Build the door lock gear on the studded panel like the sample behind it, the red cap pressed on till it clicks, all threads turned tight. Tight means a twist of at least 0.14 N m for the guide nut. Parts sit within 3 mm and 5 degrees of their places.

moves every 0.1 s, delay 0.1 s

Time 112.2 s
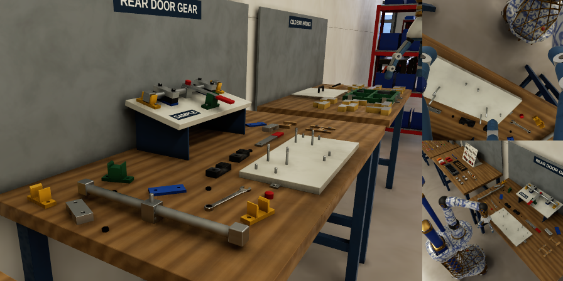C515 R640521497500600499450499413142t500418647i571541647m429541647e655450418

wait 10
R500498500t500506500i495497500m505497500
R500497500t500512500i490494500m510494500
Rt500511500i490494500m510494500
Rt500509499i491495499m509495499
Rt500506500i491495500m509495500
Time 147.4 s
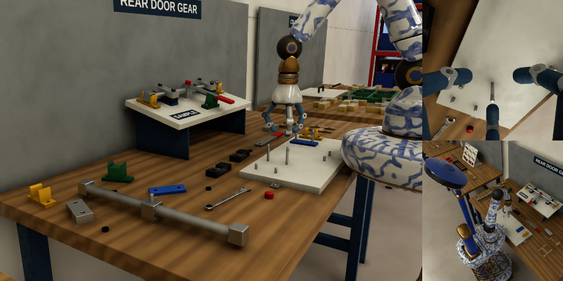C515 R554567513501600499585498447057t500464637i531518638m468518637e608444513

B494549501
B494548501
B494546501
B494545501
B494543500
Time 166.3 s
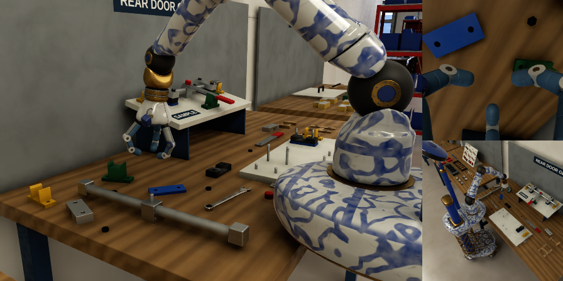C515 R452572473486599502418487556050t500467634i529516634m471516634e516464432

R453500470
R454500470500500503500
R454501469
R453501469500500503500
R452500470
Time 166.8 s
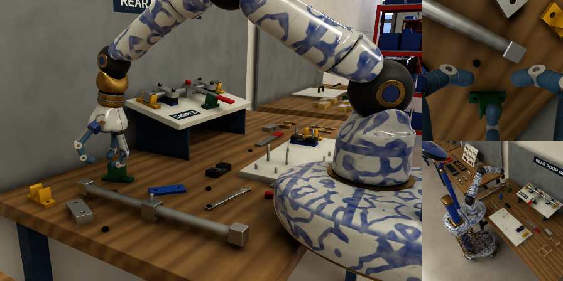C515 R426572457483599503418485556050t500467634i529516634m471516634e505476425

R453500471500500502500
R454503471500500502500
R454507473500500503500
R464512479
R479516489
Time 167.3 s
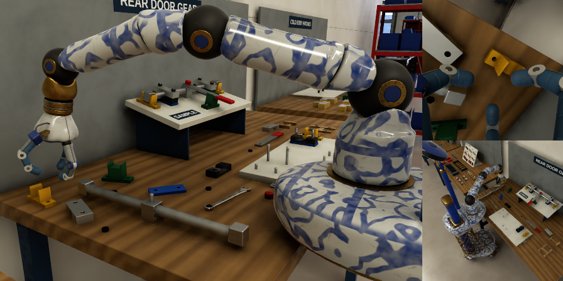C515 R404576443481598504419483556050t500467634i529516634m471516634e495501423

R490513497
R496507500
hold
hold
hold
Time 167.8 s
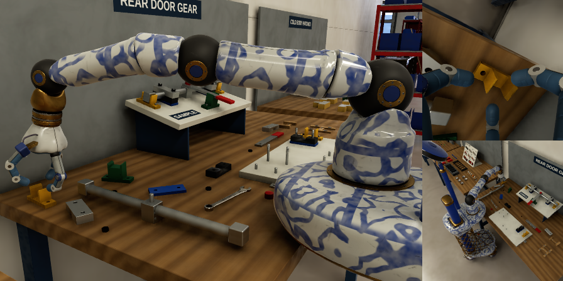C515 R402579443481598503419482556050t500467634i529516634m471516634e494508425

hold
R501501502500501501500t500503499i497499499m503499499
R501503504500502501500t500505499i495498499m504498499
R501504504500503501500t500505499i496498499
R500504505t500507500i496498500m504498500
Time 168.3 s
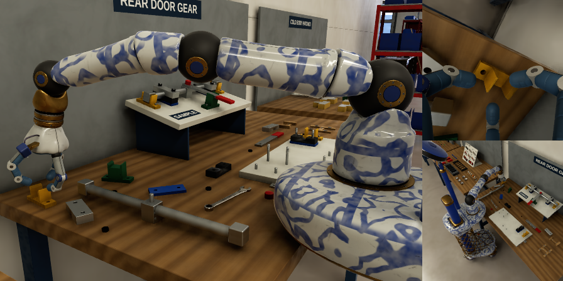C515 R403580444479598504421481558043t500471633i525515633m474515633e494506425

R500505505499502501500i495497500m505497500
R500508505499502501500m505497500
R499511503500502501500t500502499i498498498m502498498
R498513502t500500499i499499500m502499500
R497513501t500500499i497498499m503498499
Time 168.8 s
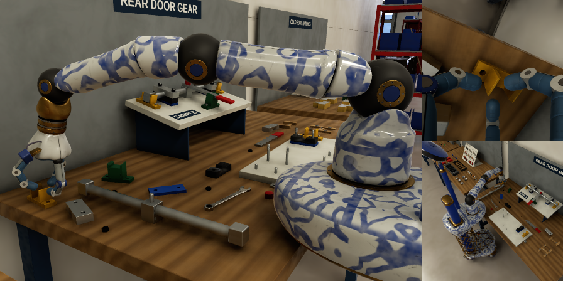C515 R402585446478598504423480561031t500477632i521512632m479512632e494509426

R498512501t500502498i494497497m506497497
R499507501t500500501i499500499m501499499
Ri502501501m498501501
R500500500i503502502
hold
